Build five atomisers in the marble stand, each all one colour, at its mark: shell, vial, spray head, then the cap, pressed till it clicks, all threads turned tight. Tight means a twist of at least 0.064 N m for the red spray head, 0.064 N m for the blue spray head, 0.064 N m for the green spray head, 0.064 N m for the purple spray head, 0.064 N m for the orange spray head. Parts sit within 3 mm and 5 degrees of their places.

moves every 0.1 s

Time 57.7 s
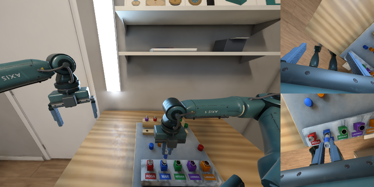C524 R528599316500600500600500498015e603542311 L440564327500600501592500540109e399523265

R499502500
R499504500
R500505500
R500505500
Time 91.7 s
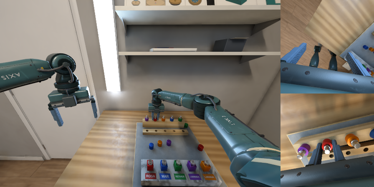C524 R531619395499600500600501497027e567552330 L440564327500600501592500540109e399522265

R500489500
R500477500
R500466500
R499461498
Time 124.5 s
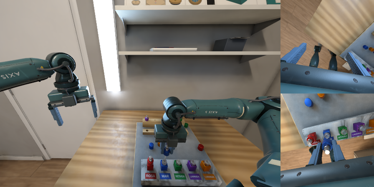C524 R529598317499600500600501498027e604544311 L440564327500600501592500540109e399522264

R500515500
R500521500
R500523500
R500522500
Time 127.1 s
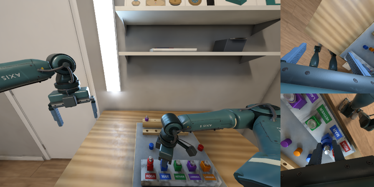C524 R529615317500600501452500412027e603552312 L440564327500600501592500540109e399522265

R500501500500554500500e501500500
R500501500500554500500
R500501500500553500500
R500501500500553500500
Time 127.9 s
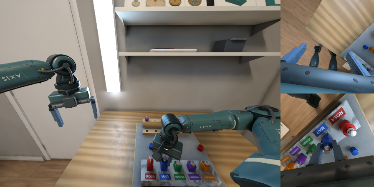C524 R529616317500600500411500546027e603553312 L440565327500600501592500540109e399523265

R500501500500554501500
R500501500500550500500
R500501500500531500500
hold
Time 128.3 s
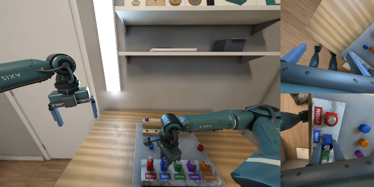C524 R529615317500600500469500595027e603553312 L440564327500600501592500540109e399523265

R500501500500502500500
hold
hold
R500501500500484500510
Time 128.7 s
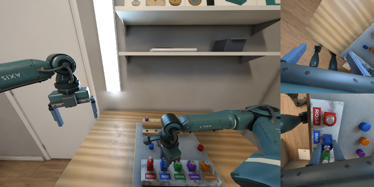C524 R529615317500600500471500596027e603553312 L440564327500600501592500540109e399523265

R500501500500468500509
R500501500500457500500
R500500500500450500500
R500499500500447500500e499495501
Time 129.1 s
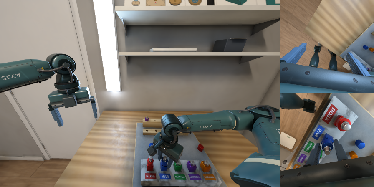C524 R529616317500600500428500570036e603553311 L440564327500600501592500540109e399523264

R500499500500446500500
R500500500500446500500
R500500500500447500500
R500500500500447500500
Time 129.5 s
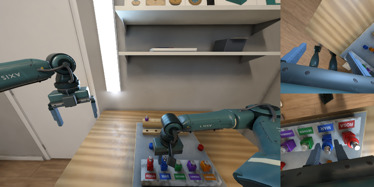C524 R529615317500600500401500484036e603552312 L440564327500600501592500540109e399522264

R500500500500447500500
R500500500500446500500e501497500
R500500500500446500500
R500500500500447500500
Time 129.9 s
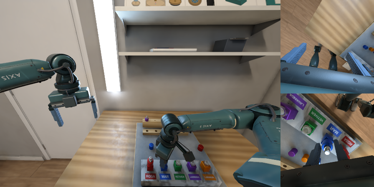C524 R529616317500600500444500417036e603552312 L440564327500600501592500540109e399523265

R500500500500447500500
R500500500500447500500e501498500
R500500500500447500500
R500500500500446500500
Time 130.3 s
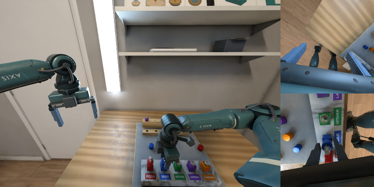C524 R529616317500600500522500402036e603551312 L440565327500600501592500540109e399523265

R500501500500446500500
R500500500500446500500e499496501
R500500500500447500500
R500500500500446500500
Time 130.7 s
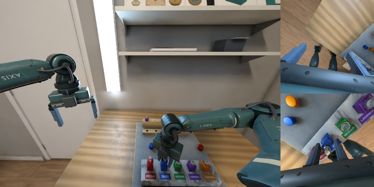C524 R529615317500600501587501450036e603550312 L440564327500600501592500540109e399523264

R501500500500447500500
R501500500500447500500
R500500500500447499500
R500500500500447499500e499497502
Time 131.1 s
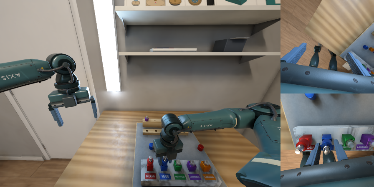C524 R529615317500600500596500529036e603551312 L440564327500600501592500540109e399522265

R500500500500446500500
R500500500500446500500
R500500500500450500500
R500500500500469500500
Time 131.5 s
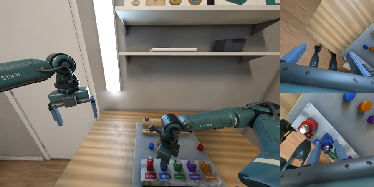C524 R529615317500600500545500589036e603550312 L440564327500600501592500540109e399522265

R500500500500490500500
hold
hold
R500500500500515500485e499497501
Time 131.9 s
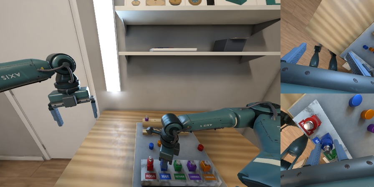C524 R529615317500600500537500593036e603550312 L440564327500600501592500540109e399522264

R500500500500531500500
R500500500500543500500
R500500500500549500500
R500500501500553500500
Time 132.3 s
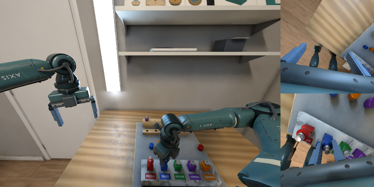C524 R529615317500600500583500555027e603550312 L440564327500600501592500540109e399522265

R500500501500554500500e501500500
R500500500500554500500
R500500500501553500500
R500500500501553500500e501500500
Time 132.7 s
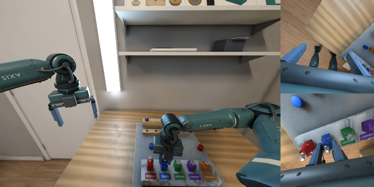C524 R529615317500600500597500476027e603551312 L440564327500600501592500540109e399522264

R500500500500554500500
R500500500500553500500
R500500500500553500500
R500500500500554500500e501499500
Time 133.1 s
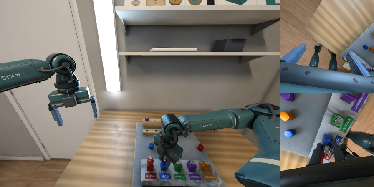C524 R529615317500600500549500413027e603551312 L440564327500600501592500540109e399522264

R500500500500554500500
R500500500500553500500
R500500500500553500500
R500500500500554500500
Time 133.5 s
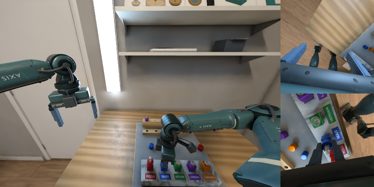C524 R529616317500600500470500405027e603552312 L440565327500600501592500540109e399523264

R500500500500553500500e501500500
R500500500500554500500
R500500500500553500500
R500500499500553500500e498498501
